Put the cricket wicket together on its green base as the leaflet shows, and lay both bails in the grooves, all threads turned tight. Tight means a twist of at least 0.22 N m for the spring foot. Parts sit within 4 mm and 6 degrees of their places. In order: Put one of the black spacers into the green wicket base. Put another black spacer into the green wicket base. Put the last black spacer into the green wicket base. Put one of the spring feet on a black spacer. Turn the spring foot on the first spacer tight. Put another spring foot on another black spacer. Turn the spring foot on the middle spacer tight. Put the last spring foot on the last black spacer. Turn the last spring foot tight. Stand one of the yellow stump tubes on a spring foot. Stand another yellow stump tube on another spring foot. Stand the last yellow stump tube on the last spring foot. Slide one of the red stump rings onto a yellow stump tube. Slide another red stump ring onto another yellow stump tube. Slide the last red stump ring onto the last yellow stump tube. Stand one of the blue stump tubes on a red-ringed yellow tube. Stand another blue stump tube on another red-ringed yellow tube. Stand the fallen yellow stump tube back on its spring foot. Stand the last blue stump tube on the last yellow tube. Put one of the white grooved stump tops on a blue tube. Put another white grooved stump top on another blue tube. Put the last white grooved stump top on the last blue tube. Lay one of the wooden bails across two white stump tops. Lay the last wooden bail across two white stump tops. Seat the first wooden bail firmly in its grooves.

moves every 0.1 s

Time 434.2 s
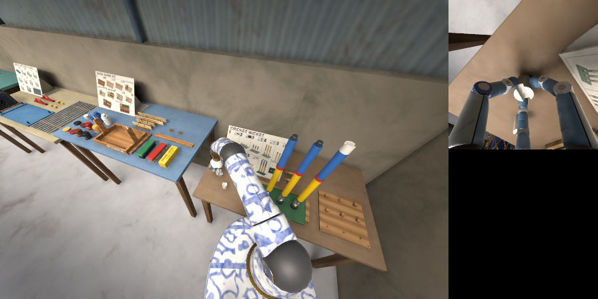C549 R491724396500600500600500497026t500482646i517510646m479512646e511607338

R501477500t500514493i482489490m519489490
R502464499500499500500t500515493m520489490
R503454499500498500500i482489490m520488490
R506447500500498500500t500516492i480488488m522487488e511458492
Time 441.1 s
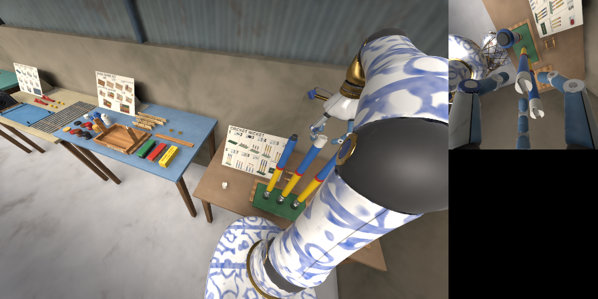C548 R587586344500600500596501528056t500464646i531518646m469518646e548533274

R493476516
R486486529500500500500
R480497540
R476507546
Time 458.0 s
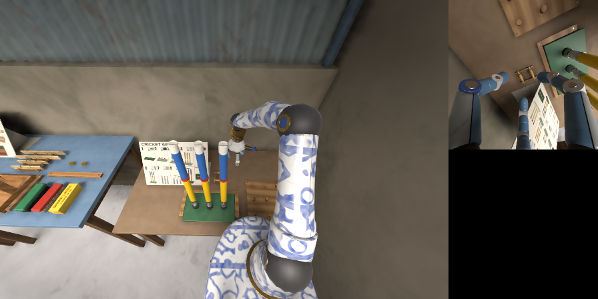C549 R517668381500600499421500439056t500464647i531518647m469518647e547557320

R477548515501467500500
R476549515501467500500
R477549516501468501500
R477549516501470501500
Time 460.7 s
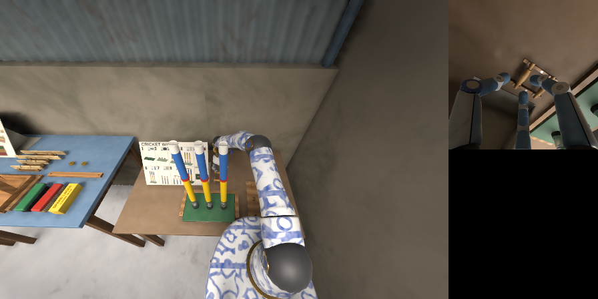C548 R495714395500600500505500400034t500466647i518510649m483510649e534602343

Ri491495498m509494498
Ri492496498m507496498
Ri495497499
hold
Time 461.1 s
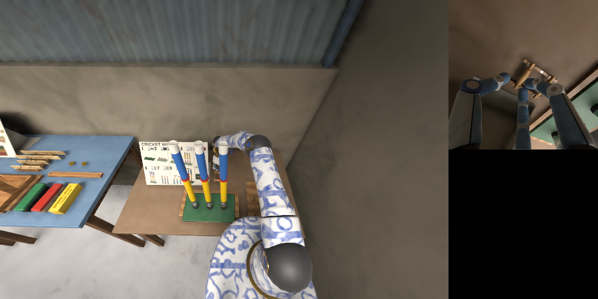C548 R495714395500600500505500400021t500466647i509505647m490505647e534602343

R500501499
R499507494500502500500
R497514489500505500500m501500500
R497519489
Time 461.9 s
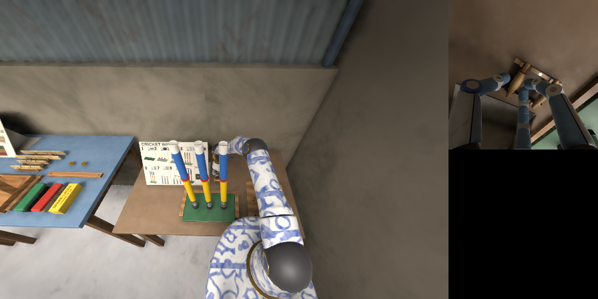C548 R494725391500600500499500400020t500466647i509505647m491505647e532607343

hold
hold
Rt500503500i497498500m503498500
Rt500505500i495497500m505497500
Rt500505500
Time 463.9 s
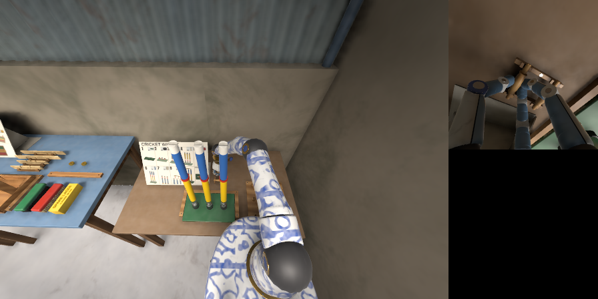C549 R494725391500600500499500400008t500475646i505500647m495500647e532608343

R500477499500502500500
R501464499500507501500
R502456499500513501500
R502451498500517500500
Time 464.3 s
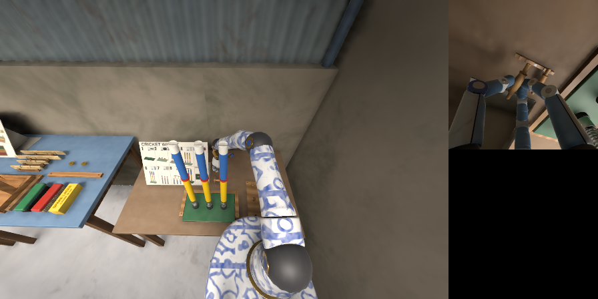C549 R494711391499600501489500401008t500475646i505500647m495500647e534596342

R502450497499519500500
R504451496499520500500
R505452495499520500500
R506453495499519500500
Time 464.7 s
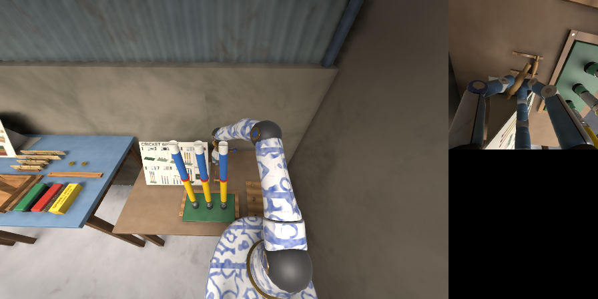C549 R496691389499600501462500408008t500475646i505500647m495500647e536580336

R507455494499519500500
R507457492499519500500
R508458491499520500500
R509459491499520500500
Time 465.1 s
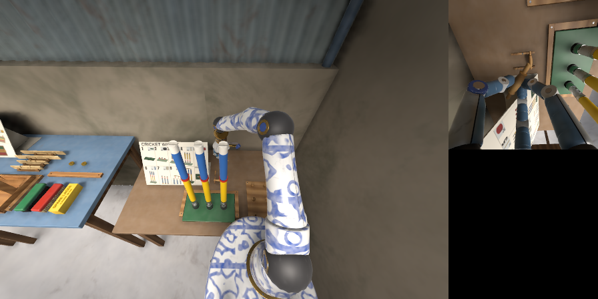C548 R499672386499600501438500422008t500475646i505500647m495500647e538566328

R510460491499520500500
R510461490499519500500
R511461489499519500500
R512462488499519500500
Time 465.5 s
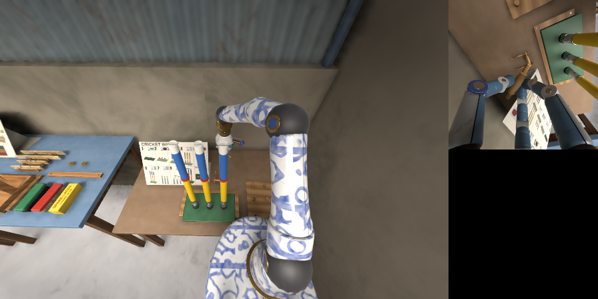C548 R503656382500600500418500442008t500475646i505500647m495500647e540555319

R512463488499520500500
R512465487499520500500
R512465486499519500500
R513465486499519500500
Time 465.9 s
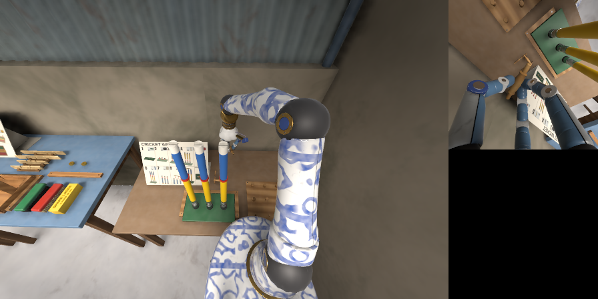C549 R508640377499600500405500468008t500475646i505500647m495500647e541547308

R513466485499519499500
R514467484499519499500
R514467483500520500500
R514468483500520500500
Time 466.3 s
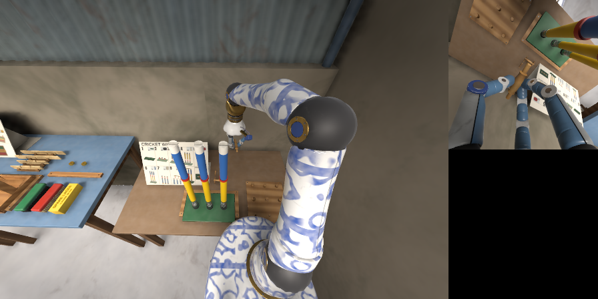C548 R514626370500600501400500495008t500475646i505500647m495500647e542540296

R513468483499519500500
R513469482499519500500
R513469481499519500500
R513468480499519500500
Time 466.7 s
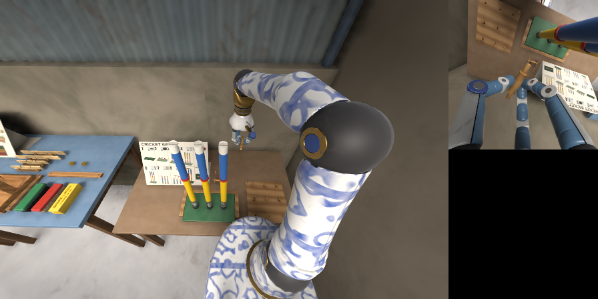C548 R519613362500600501403500523008t500475646i505500647m495500647e541535285

R511468479499519500500
R509468478499520500500
R508469478499520500500
R505468477500519500500
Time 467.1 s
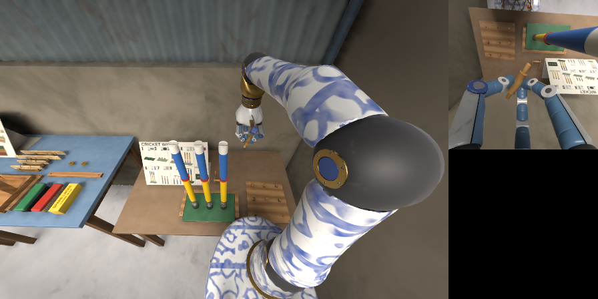C548 R523600353500600500414500550008t500475646i505500647m495500647e540532273

R501468476500519500500
R494469476499519500500
R487470477499519500500
R478474480499519500500
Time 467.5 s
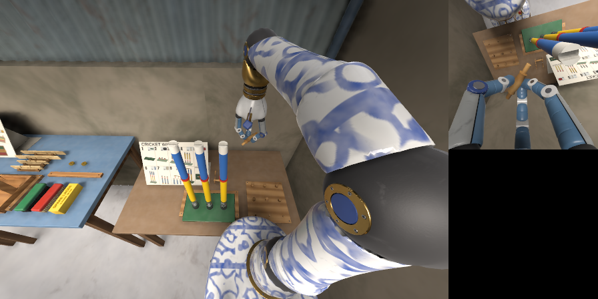C548 R521587343500600501431499572008t500475646i505500647m495500647e538531263

R471477482499519500500
R465481486499519500500
R461486490499519500500
R458490494499519500500
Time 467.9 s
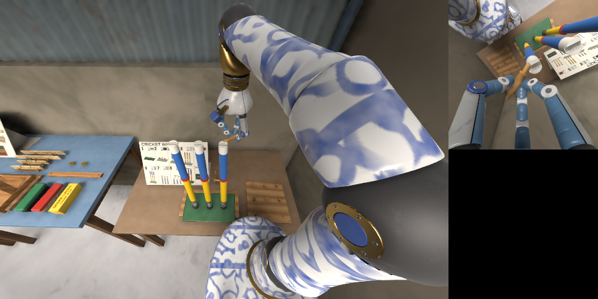C548 R507578337500600500454500589008t500475646i505500647m495500647e537531263

R456492496500519501500
R454495498500519501500
R452497498500519501500
R451501501500519501500
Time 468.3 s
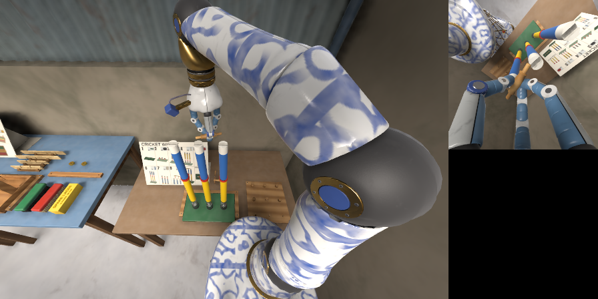C548 R487576335501600500480500598008t500475646i505500647m495500647e535532272

R453504502500518501500
R462507501500514501500
R473509501500510501500
R487506501500506501500
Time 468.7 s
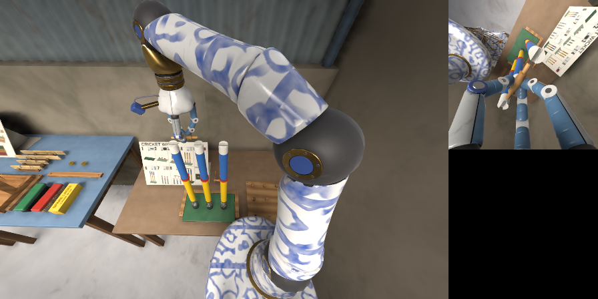C549 R471579336500600500501500600008t500475646i505500647m495500647e531535283

R496502501
hold
hold
R500509506
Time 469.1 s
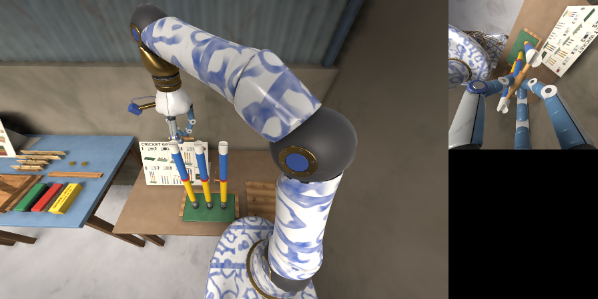C548 R470579336500600500503500600008t500475646i505500647m495500647e530536284

R499518511
R499519510
R500515504
R501512500
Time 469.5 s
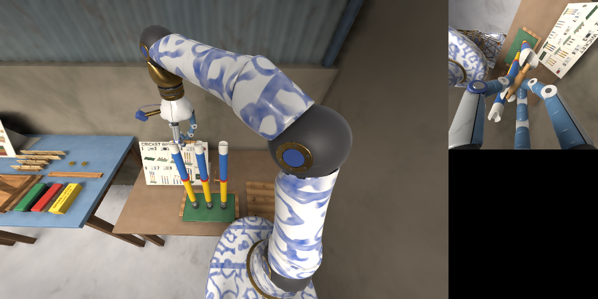C548 R470587339500600499503501600008t500475646i505500647m495500647e530536286

R500510499
R500506500
hold
R500500500
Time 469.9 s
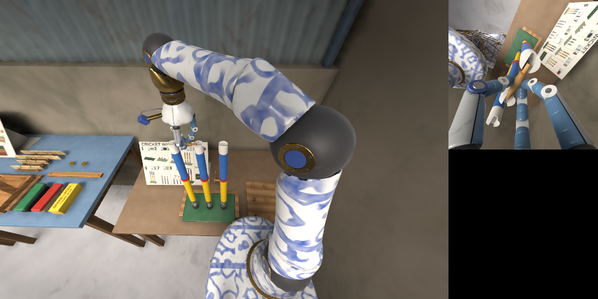C548 R470589339500600500503500600008t500475646i505500647m495500647e530536285

hold
hold
hold
Rt500493499i502504500m498504500
Rt500494499
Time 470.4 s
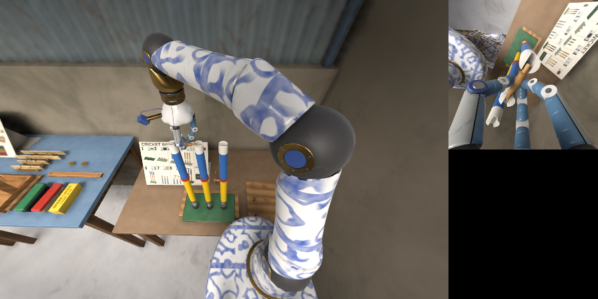C548 R470589339500600500503500600009t500474646i506501647m494501647e530536285

Rt500494499i502504500m498504500
Rt500493501i502503500m498502500
Rt500496501
hold
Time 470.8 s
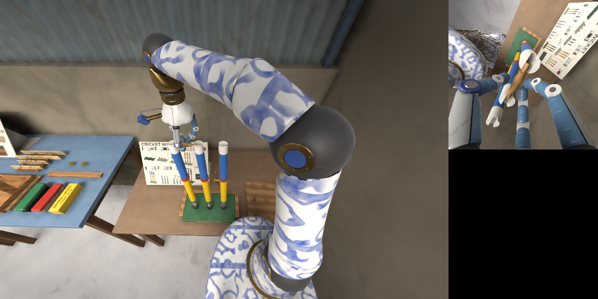C548 R470589339500600500503500600020t500465646i509505647m491505647e530536285

Rt500501501
Rt500501501
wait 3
R500489500
R501479501500499500500
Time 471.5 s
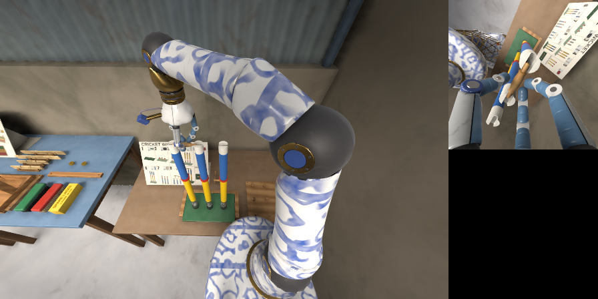C548 R470588339500600500503500600020t500466647i509505647m491505647e530536285

R505478507500495500500
R510485516500490500500e502505514
R517497529500483499500
R523509539500477499500
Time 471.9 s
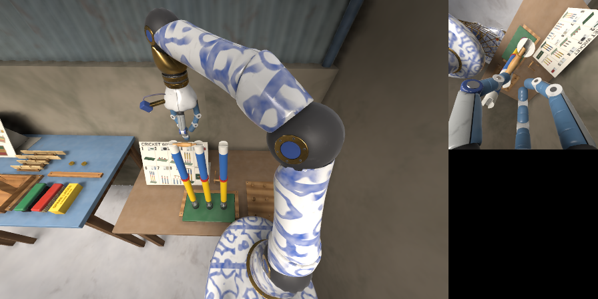C548 R474581346500600500489500599020t500466647i509505647m491505647e531538291

R524523540500472500500
R522533537500470500500
R519541532501468500500
R516547528501467500500
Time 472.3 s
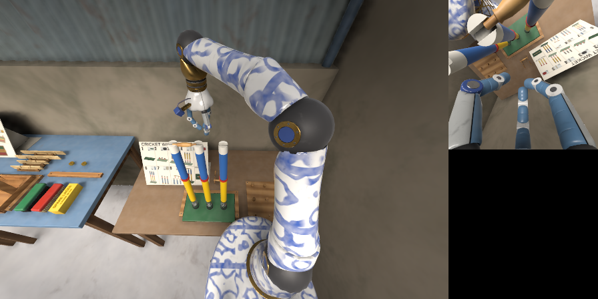C548 R483594361500600499448500585020t500466647i509505647m491505647e534541299

R514550523501465500500
R512551520500465500500
R510553517500464500500e513513521
R508555515501463500500e514515522
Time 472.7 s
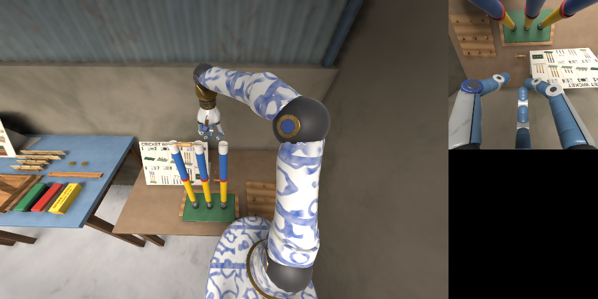C548 R488616370500600499413501549020t500466647i509505647m491505647e539546308

R507555512501462500500
R506555510501463500500
R506556510500463500500
R505556509500463500500
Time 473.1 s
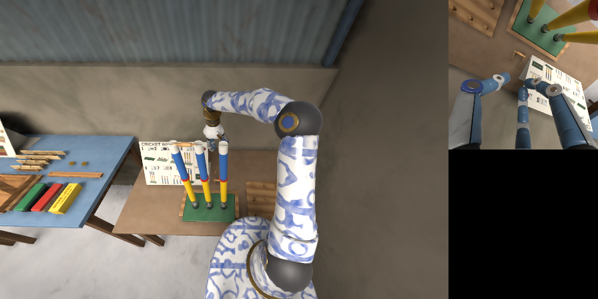C548 R491640375500600499400500496020t500466647i509505647m491505647e544554318

R504556507500463500500
R504556506501463501500
R504556505501464501500
R503556504501464500500e507533523
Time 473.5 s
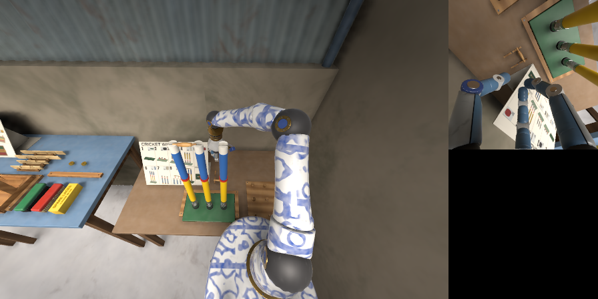C548 R493664378500600499417499445020t500466647i509505647m491505647e547566328

R502557503501465500500
R502557503501466500500
R501557502501467500500
R501556502501469500500
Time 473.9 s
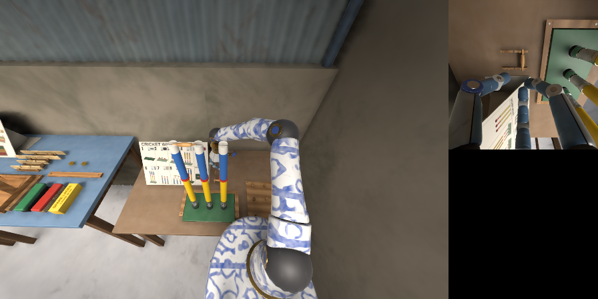C548 R493688379500600499454499411020t500466647i509505647m491505647e548582337

R501555501500471500500
R501553501501473500500
R500543501501479500500
R500530500501486500500e498524506
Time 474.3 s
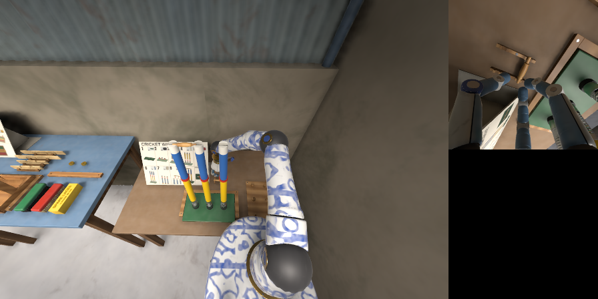C549 R493710380500600499491499400020t500466647i509505647m491505647e546597342

R500515500501493500500
R500505500
hold
hold
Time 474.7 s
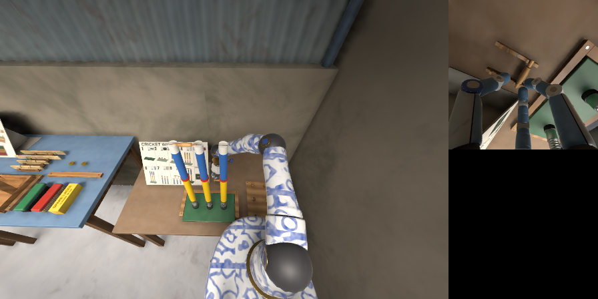C548 R493714380500600500497500400020t500466647i509505647m491505647e546601343

R500507495500499500500
R500515490
R499520491500499500500
R500520494
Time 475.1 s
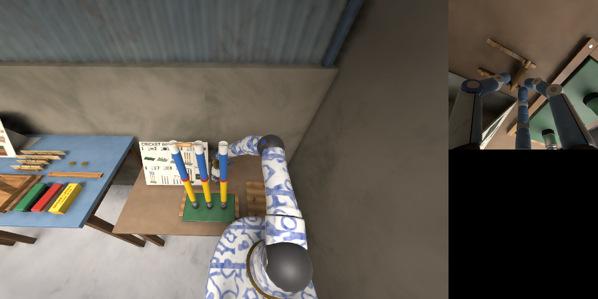C548 R493719377500600500498500400020t500466647i509505647m491505647e545603343

R500517497
R500512499
R500506500
R500502500
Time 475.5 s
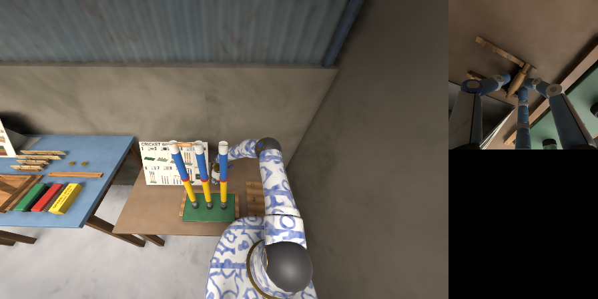C548 R493725376500600500499500400020t500466647i509505647m491505647e544606344

hold
hold
Rt500505500i495497500m505498500
hold
Rt500505500
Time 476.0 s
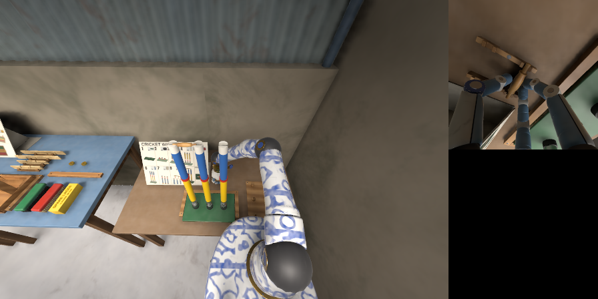C548 R493725376500600500499500400014t500471647i507504648m493503648e544606344

Rt500506500
Rt500505500m503499499
Rt500503500
R500500499t500503499i492496496m508496496
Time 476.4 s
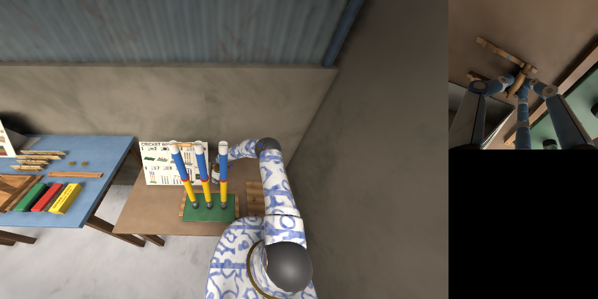C549 R493725376500600500499500400011t500474647i507503648m494503648e544606344

Rt500508497i486493492m513493492
Rt500513494i481490487m518491487
Rt500513494i481491487m519491487
R500498499t500514494i480491487m520491487
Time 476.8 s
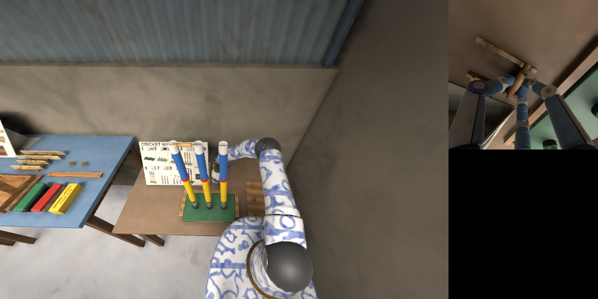C549 R493725376500600500499500400008t500475646i505500647m495500647e544606344

R500489499
R500478499
R502465500t500513495
R504456499e513470493
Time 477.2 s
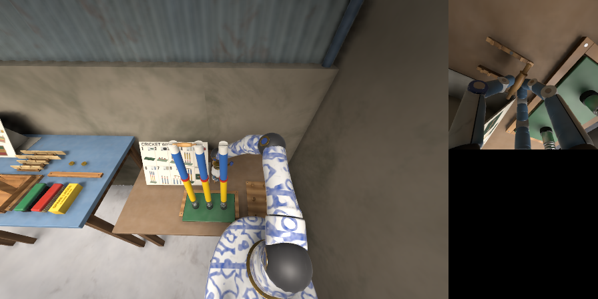C549 R494714376500600500499500400008t500475646i505501647m495501647e546600343

R507450497e517466490
R511448496e519464487
R515448495e521464484
R519448494
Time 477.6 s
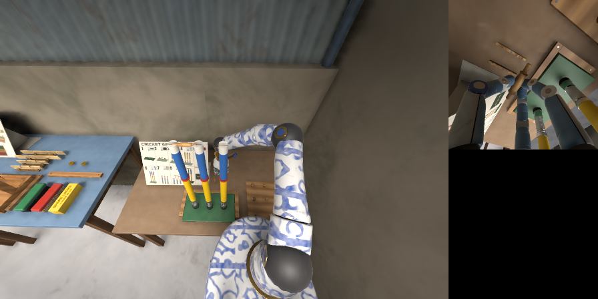C548 R499692374500600501499501400008t500475646i505501647m495501647e554584337

R522449493
R523450492
R525452491
R526452490
